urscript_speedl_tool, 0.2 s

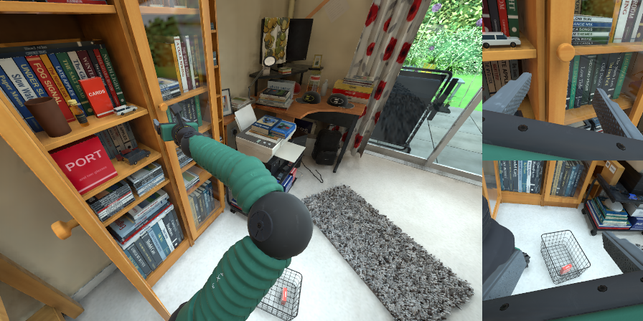R 332 674 48, -50 50 71, 57 -42 70, 110. L -261 307 636, -53 15 83, 85 16 51, 88. Base. Head 52 37. Camera 1317, 0 61 80, 100 0 0

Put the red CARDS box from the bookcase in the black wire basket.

speedl(in_tool([0.000, 0.000, 0.000, 0.00, 0.00, 0.00]), a=5) # right
rq_move(0) # right
speedl(in_tool([0.138, -0.205, -0.034, 0.49, 0.03, -0.28]), a=5) # left
rq_move(50) # left
set_base([0.000, 0.000, 0.00])
set_head([0.00, 0.00])
